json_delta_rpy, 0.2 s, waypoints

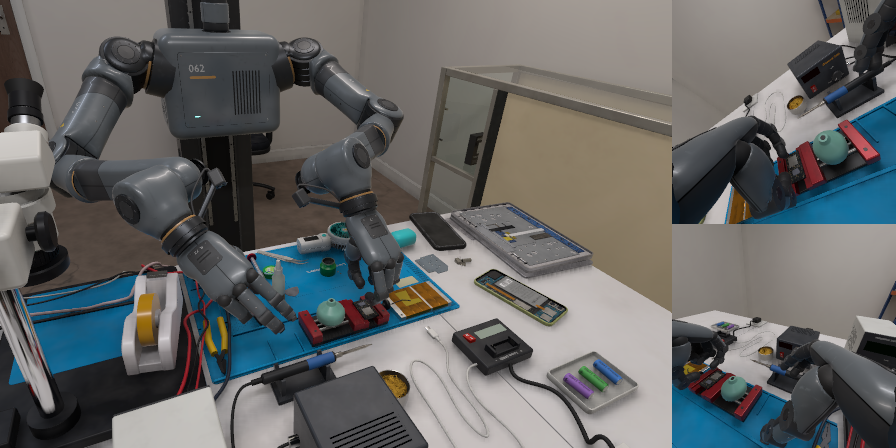R 725 -91 87, 2 56 -83, 99 11 9, 78, tips 16 -1 123, 28 94 125, 6 94 125, -13 40 67. L 720 82 49, 0 0 -100, -99 -17 0, 9, tips 17 -28 108, 25 -64 109, 6 -44 75, -13 -40 66. Camera 1196 -231 492, -78 40 -48, 43 90 6

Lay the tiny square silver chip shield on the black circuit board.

{"right": {"position": {"x": -0.2, "y": 0.1, "z": 0.2}, "thumb": {"thumb_x": 0.2, "thumb_y": 0.1, "thumb_z": 0.0}, "index": {"index_x": -0.1, "index_y": 0.2, "index_z": 0.0}, "ring": {"ring_x": -0.1, "ring_y": 0.2, "ring_z": -0.6}}, "left": {"position": {"x": -7.1, "y": 10.8, "z": 32.8}, "rotation": {"roll": 0.1, "pitch": 0.0, "yaw": 0.0}, "thumb": {"thumb_x": 0.1, "thumb_y": 0.2, "thumb_z": 0.0}, "index": {"index_x": -0.3, "index_y": -0.1, "index_z": 0.0}, "middle": {"middle_x": 0.0, "middle_y": 0.0, "middle_z": -0.3}, "ring": {"ring_x": -0.2, "ring_y": 0.3, "ring_z": 0.1}}}
